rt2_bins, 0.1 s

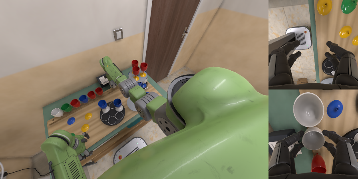R 667 -187 926, 0 0 -100, -99 12 0, 49, tips 18 -32 147, 18 33 147, -18 34 147, -18 -32 147. L 287 183 960, 0 0 -100, 99 -12 0, 73, tips 18 44 147, 18 -44 146, -18 -45 147, -18 44 146. Base. Camera 92 -41 1615, 47 -33 -82, -57 -82 0

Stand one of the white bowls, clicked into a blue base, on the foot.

0 128 128 131 128 128 128 200 128 133 127 128 121 126 128 121 126 128 134 127 128 128 128 128 128 128 108 128 128 128 128 128 128 128 128 128 128 128 128 128 128 128
